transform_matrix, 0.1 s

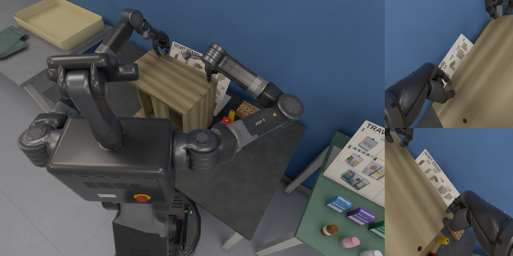R 460 -264 371, 0 1 -100, 99 -16 0, 5, tips 15 32 124, 15 61 125, 6 44 75, -10 40 66, -22 39 60. L 619 -35 372, -1 0 -100, -50 86 1, 5, tips 15 -32 125, 16 -61 125, 6 -44 74, -10 -40 66, -21 -39 60. Base. Camera -283 -210 1050, 56 2 -83, 3 -100 0
right matrix: 0.164 0.986 0.005 0.460 0.986 -0.164 0.009 -0.264 0.010 0.003 -1.000 0.371; gripper: 0.005; thumb: 0.015 0.032 0.124; index: 0.015 0.061 0.125; middle: 0.006 0.044 0.075; ring: -0.010 0.040 0.066; little: -0.022 0.039 0.060
left matrix: -0.864 -0.503 -0.006 0.619 -0.503 0.864 0.003 -0.035 0.004 0.006 -1.000 0.372; gripper: 0.005; thumb: 0.015 -0.032 0.125; index: 0.016 -0.061 0.125; middle: 0.006 -0.044 0.074; ring: -0.010 -0.040 0.066; little: -0.021 -0.039 0.060
base: 0.000 0.000 0.000

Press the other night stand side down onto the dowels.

right matrix: 0.165 0.986 0.003 0.460 0.986 -0.165 0.001 -0.264 0.002 0.003 -1.000 0.360; thumb: 0.015 0.032 0.125; middle: 0.006 0.043 0.075; little: -0.021 0.039 0.060
left matrix: -0.866 -0.500 0.000 0.620 -0.500 0.866 0.003 -0.035 -0.001 0.003 -1.000 0.360; gripper: 0.006; thumb: 0.015 -0.032 0.124; index: 0.015 -0.061 0.126; middle: 0.007 -0.044 0.074; ring: -0.011 -0.040 0.066
